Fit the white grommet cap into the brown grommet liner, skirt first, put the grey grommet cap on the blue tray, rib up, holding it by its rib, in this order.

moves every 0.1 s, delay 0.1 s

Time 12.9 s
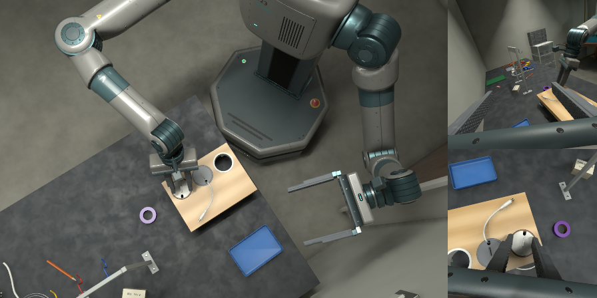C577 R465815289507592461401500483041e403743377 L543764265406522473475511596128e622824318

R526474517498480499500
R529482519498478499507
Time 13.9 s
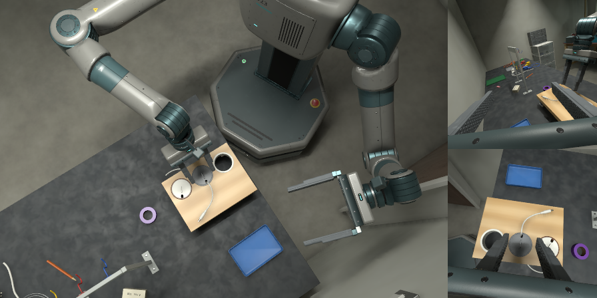C577 R480807299524590464416500446060e401740380 L543764265406522473475511596128e622825317

hold
R500499501
R500502501500500500489
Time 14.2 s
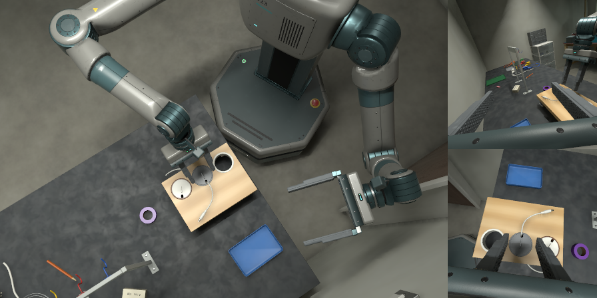C577 R480807299524590464416500446060e401740380 L543764265406522473475511596128e622825317

R500507501
R500515501500500500471
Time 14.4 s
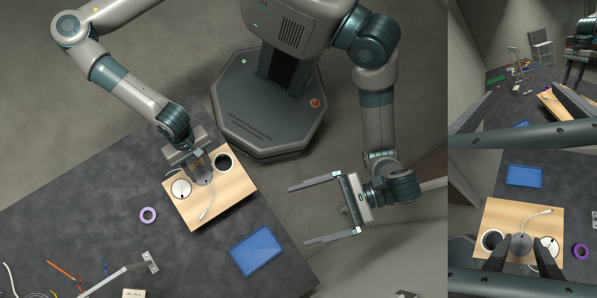C577 R480807299524590464416500446049e401740380 L543764265406522473475511596128e622825317

R501523502e501514499
R501527502e501514499
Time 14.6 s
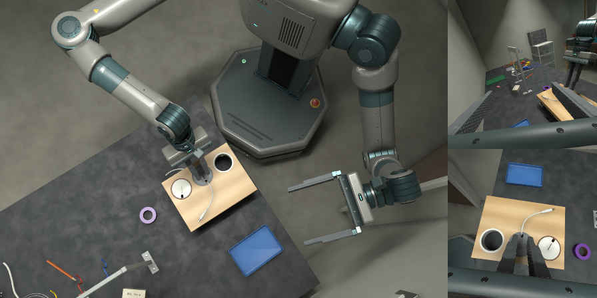C577 R481810299524590464416500446020e401741380 L543764265406522473475511596128e622825317

R501525501
R500520501
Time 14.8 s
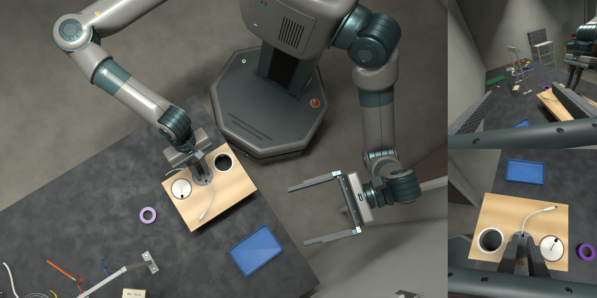C577 R481815299524590464416500446020e401743379 L542764265406522473475511596128e622825318

R500513501
hold
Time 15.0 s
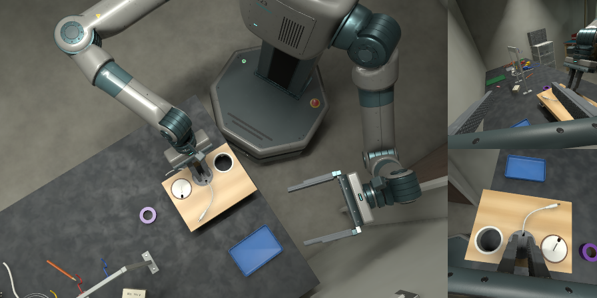C577 R481818299524590464416500446020e402745379 L543764265406522473475511596128e622825318

R500503502
hold
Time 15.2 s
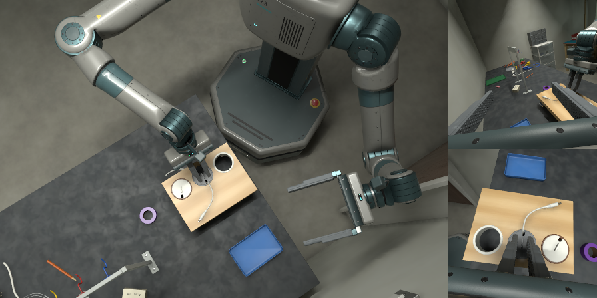C577 R481819299524590464416500446020e402746379 L542764265406522473475511596128e622825317

hold
R499500501499500500480
hold
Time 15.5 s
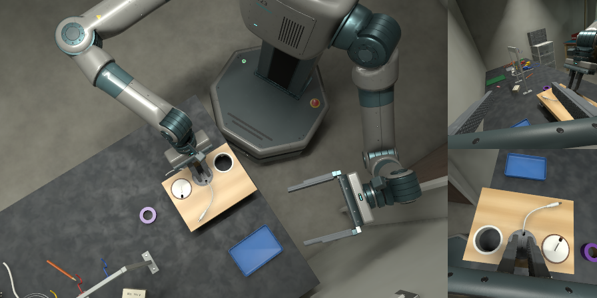C577 R481819299524590464416500446020e402747379 L543764265406522473475511596128e622825317

hold
hold
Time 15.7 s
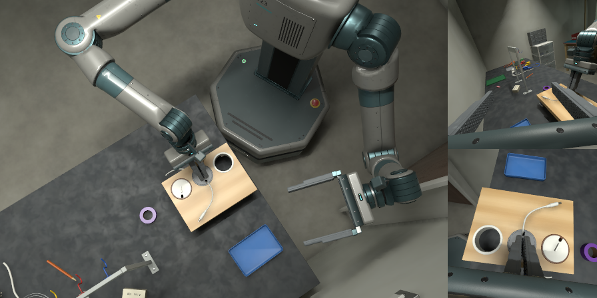C577 R481819299523590463416500446002e402747379 L543764265406522473475511596128e622825317

R500498502
R500495502
R499490503
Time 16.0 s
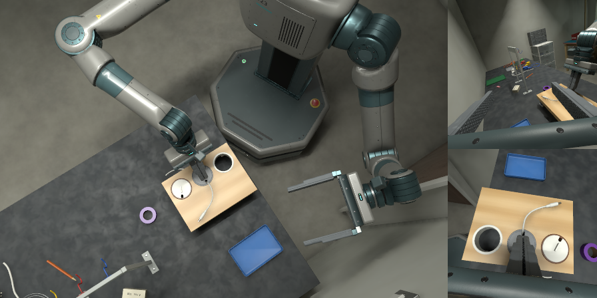C577 R481819299524590463416500446002e401747380 L543764265406522473475511596128e622825317

R497483507
R495476510
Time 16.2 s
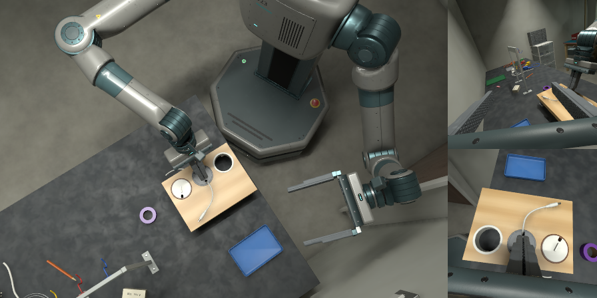C577 R481819299524590464416500446002e401746380 L542764265406522473475511596128e622825317

R493468513
R494466512
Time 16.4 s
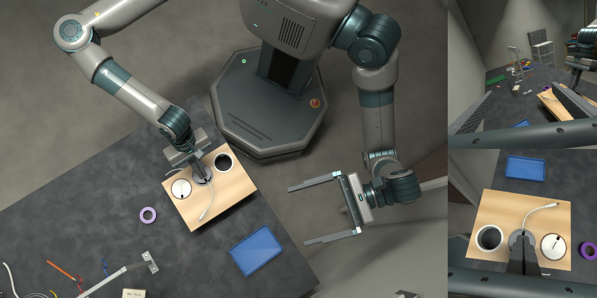C577 R480815301523590463416500446002e400745381 L543764265406522473475511596128e622825317

R495469509
R497478505
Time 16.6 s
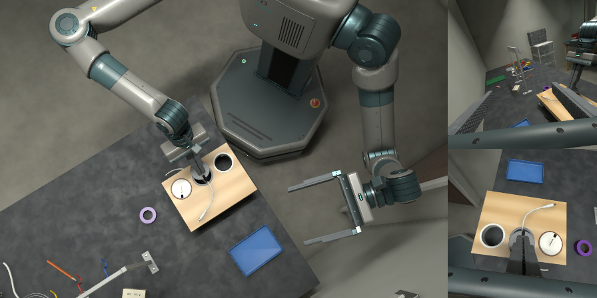C577 R479810302523590463416500446002e399741383 L542764266406522473475511596128e622825317

R499487502
R499494502
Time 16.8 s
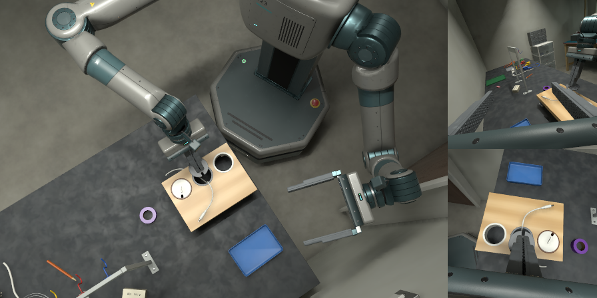C577 R478806303524590463416500446002e398739384 L542764266406522473475511596128e622825317

hold
hold
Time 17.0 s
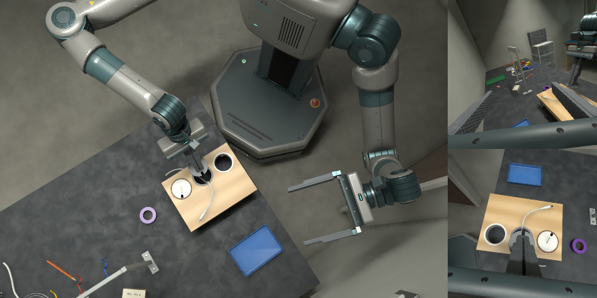C577 R478805303524590464416500446002e398738384 L543764265406522473475511596128e622825317

hold
R504499496
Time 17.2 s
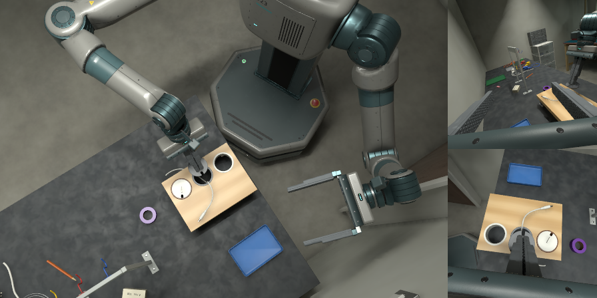C577 R478804304524590463416500446002e398738384 L542764265406522473475511596128e622825317

R510499488500501500500e510498484
R519500475500503500500e519496471
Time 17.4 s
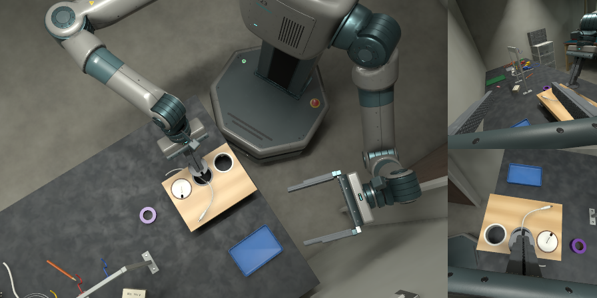C577 R478804303524590463416500446002e398738384 L542764266406522473475511596128e622825317

R527500464500504500500e528497459 Le499500499
R535500453500505501500
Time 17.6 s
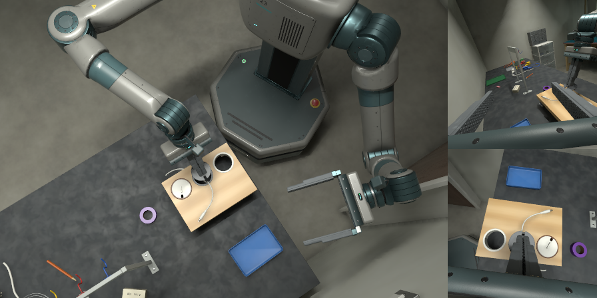C577 R481805299523590463415500447002e401737380 L542764266406522473475511596128e622825317

R540498446500506500500
R543499443499506500500
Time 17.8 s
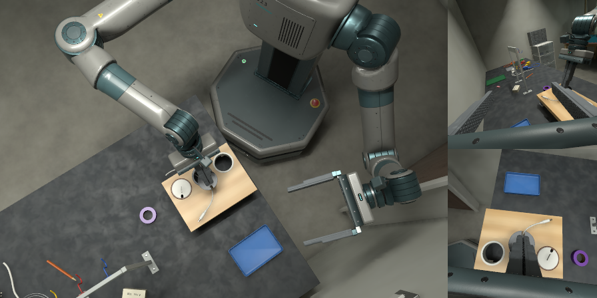C577 R487805291522591463414500449002e406737373 L542763265406522473475511596128e622825317

R543500441499506500500
R543502441499506500500
